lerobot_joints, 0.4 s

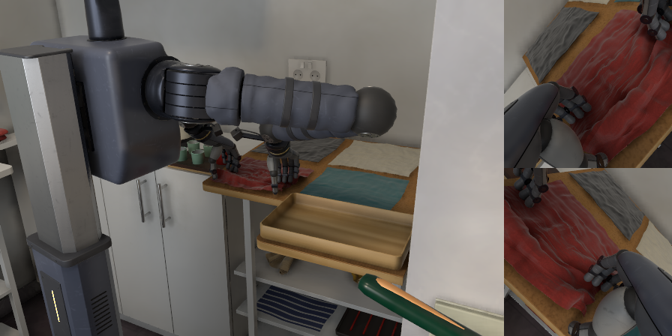R joints 80 57 -110 130 30 -55 71, 431 -150 884, 1 0 -100, 91 41 1, 59, tips 15 10 124, 21 83 125, 5 85 125, -13 83 122, -28 85 109. L joints 64 31 -94 126 25 -89 89, 416 36 881, 0 0 -100, -99 14 0, 60, tips 15 -10 124, 21 -87 125, 4 -85 125, -12 -83 122, -28 -85 109. Torso joints 720. Base. Camera -543 -867 1421, 71 59 -37, 63 -78 -3
{"right_j1.pos": 79.5, "right_j2.pos": 56.7, "right_j3.pos": -109.5, "right_j4.pos": 130.2, "right_j5.pos": 29.6, "right_j6.pos": -54.8, "right_j7.pos": 70.9, "right_grip.pos": 61, "right_thumb_x.pos": 14.7, "right_thumb_y.pos": 10.1, "right_thumb_z.pos": 124.0, "right_index_x.pos": 20.6, "right_index_y.pos": 83.2, "right_index_z.pos": 125.2, "right_middle_x.pos": 4.7, "right_middle_y.pos": 84.7, "right_middle_z.pos": 124.9, "right_ring_x.pos": -12.5, "right_ring_y.pos": 83.1, "right_ring_z.pos": 121.8, "right_little_x.pos": -27.7, "right_little_y.pos": 84.8, "right_little_z.pos": 109.3, "left_j1.pos": 63.6, "left_j2.pos": 30.6, "left_j3.pos": -93.9, "left_j4.pos": 126.1, "left_j5.pos": 24.7, "left_j6.pos": -88.8, "left_j7.pos": 89.0, "left_grip.pos": 63, "left_thumb_x.pos": 14.6, "left_thumb_y.pos": -10.3, "left_thumb_z.pos": 124.2, "left_index_x.pos": 20.8, "left_index_y.pos": -86.8, "left_index_z.pos": 124.9, "left_middle_x.pos": 4.2, "left_middle_y.pos": -84.6, "left_middle_z.pos": 125.3, "left_ring_x.pos": -12.2, "left_ring_y.pos": -82.6, "left_ring_z.pos": 121.7, "left_little_x.pos": -27.6, "left_little_y.pos": -84.7, "left_little_z.pos": 108.9, "t1.pos": 719.9, "forward.pos": 0.0, "left.pos": 0.0, "turn_left.pos": 0.0}

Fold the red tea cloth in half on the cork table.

{"right_j1.pos": 80.7, "right_j2.pos": 56.8, "right_j3.pos": -109.1, "right_j4.pos": 130.7, "right_j5.pos": 31.7, "right_j6.pos": -55.6, "right_j7.pos": 70.0, "right_grip.pos": 61, "right_thumb_x.pos": 14.7, "right_thumb_y.pos": 10.2, "right_thumb_z.pos": 124.0, "right_index_x.pos": 20.5, "right_index_y.pos": 83.4, "right_index_z.pos": 125.1, "right_middle_x.pos": 4.5, "right_middle_y.pos": 83.7, "right_middle_z.pos": 125.6, "right_ring_x.pos": -12.6, "right_ring_y.pos": 83.8, "right_ring_z.pos": 121.8, "right_little_x.pos": -27.6, "right_little_y.pos": 85.4, "right_little_z.pos": 109.2, "left_j1.pos": 64.3, "left_j2.pos": 30.4, "left_j3.pos": -93.1, "left_j4.pos": 127.0, "left_j5.pos": 26.2, "left_j6.pos": -90.2, "left_j7.pos": 88.7, "left_grip.pos": 61, "left_thumb_x.pos": 14.7, "left_thumb_y.pos": -10.3, "left_thumb_z.pos": 124.2, "left_index_x.pos": 20.8, "left_index_y.pos": -83.0, "left_index_z.pos": 125.4, "left_middle_x.pos": 3.8, "left_middle_y.pos": -83.5, "left_middle_z.pos": 125.3, "left_ring_x.pos": -12.1, "left_ring_y.pos": -83.2, "left_ring_z.pos": 121.7, "left_little_x.pos": -27.5, "left_little_y.pos": -85.2, "left_little_z.pos": 108.7, "t1.pos": 720.0, "forward.pos": 0.0, "left.pos": 0.0, "turn_left.pos": 0.0}
